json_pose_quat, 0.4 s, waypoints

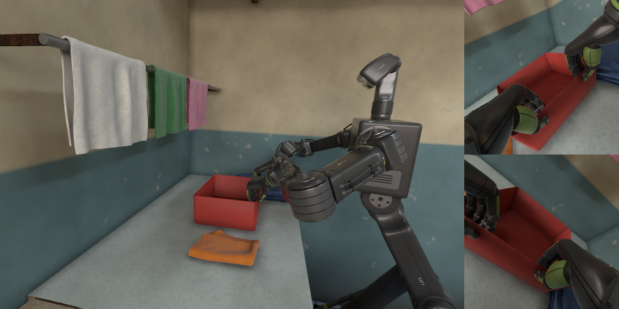R 452 -34 114, 5 4 -100, 98 20 6, 0, tips 15 38 124, 22 51 125, 4 52 125, -13 51 122, -28 52 109. L 423 111 113, 8 -30 -95, -97 18 -13, 0, tips 16 -39 124, 21 -55 125, 5 -49 124, -13 -47 122, -28 -49 109. Base. Camera 188 983 487, 37 -90 -21, -92 -39 4
{"right": {"position": [0.452, -0.034, 0.114], "rotation": [0.006, 0.633, 0.774, 0.033], "gripper": 0.000, "thumb": [0.015, 0.038, 0.124], "index": [0.022, 0.051, 0.125], "middle": [0.004, 0.052, 0.125], "ring": [-0.013, 0.051, 0.122], "little": [-0.028, 0.052, 0.109]}, "left": {"position": [0.423, 0.111, 0.113], "rotation": [0.065, 0.624, -0.766, 0.141], "gripper": 0.000, "thumb": [0.016, -0.039, 0.124], "index": [0.021, -0.055, 0.125], "middle": [0.005, -0.049, 0.124], "ring": [-0.013, -0.047, 0.122], "little": [-0.028, -0.049, 0.109]}, "base": [0.000, 0.000, 0.000]}

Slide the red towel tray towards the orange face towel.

{"right": {"position": [0.457, -0.033, 0.111], "rotation": [0.004, 0.634, 0.772, 0.032], "thumb": [0.019, 0.058, 0.116], "index": [0.021, 0.045, 0.123], "middle": [0.005, 0.049, 0.124], "ring": [-0.012, 0.047, 0.120], "little": [-0.027, 0.049, 0.108]}, "left": {"position": [0.427, 0.109, 0.112], "rotation": [0.067, 0.622, -0.767, 0.140], "thumb": [0.016, -0.057, 0.117], "index": [0.020, -0.041, 0.119], "middle": [0.005, -0.045, 0.122]}, "base": [-0.031, -0.006, 0.000]}
